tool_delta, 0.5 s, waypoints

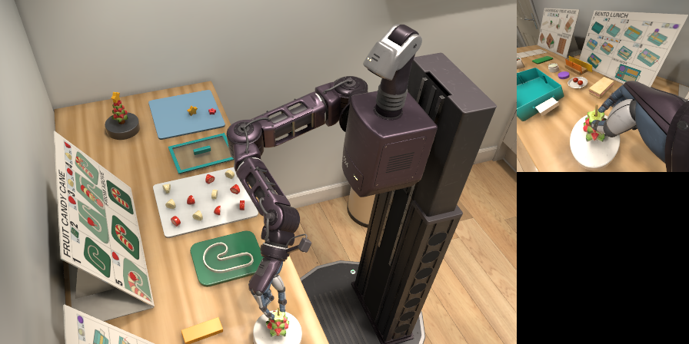R 39 999 584, 34 81 -47, -81 0 -58, 7, tips 13 25 104, 13 53 105, 6 38 53, -8 35 48, -18 34 43. Base. Camera 1968, 0 70 71, 100 0 0

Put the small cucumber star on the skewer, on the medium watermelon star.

R500500500500500500505t500496500i500503500m500499504r500499502l500500501 B500500500
